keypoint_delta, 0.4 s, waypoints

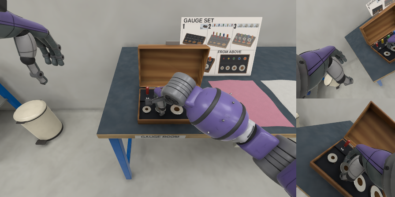R 48 432 364, 0 100 0, -18 0 98, 35, tips 14 19 124, 21 69 125, 4 70 126, -12 63 122. L -239 185 282, -1 100 0, 0 0 -100, 61, tips 15 -9 125, 21 -84 125, 4 -85 125, -12 -85 122. Base. Head 0 46. Camera 1288, 0 72 70, 100 0 0

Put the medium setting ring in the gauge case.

R501504500497500515502500485t502525494i499486496m501490497r500500500 L500500500500500495500501504t500500500i500500500m500500500r500500500 B500500500 E500500
